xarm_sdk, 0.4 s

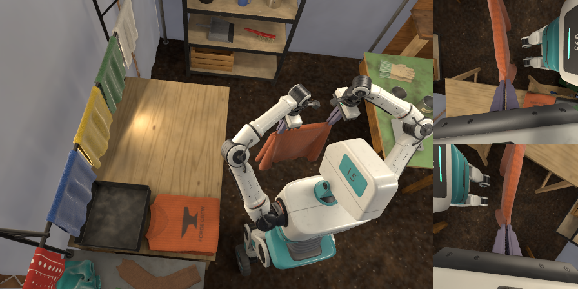R 377 -155 1242, 4 0 -100, 100 0 4, 5. L 377 83 1244, 3 -1 -100, -100 0 -3, 5. Base. Camera -154 542 2304, 43 -15 -89, -22 -97 6
right.set_servo_cartesian([377.0, -154.5, 1241.9, 177.8, -0.3, 90.0])
right.set_gripper_position(31)
left.set_servo_cartesian([377.1, 82.7, 1243.6, -178.2, -0.3, -90.3])
left.set_gripper_position(31)
base.move(0.0, 0.0, 0.0)

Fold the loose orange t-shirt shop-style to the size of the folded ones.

right.set_servo_cartesian([376.8, -154.2, 1242.2, 177.8, -0.1, 89.9])
right.set_gripper_position(27)
left.set_servo_cartesian([376.9, 83.2, 1244.1, -178.2, -0.3, -90.3])
left.set_gripper_position(27)
base.move(0.0, 0.0, -9.6)
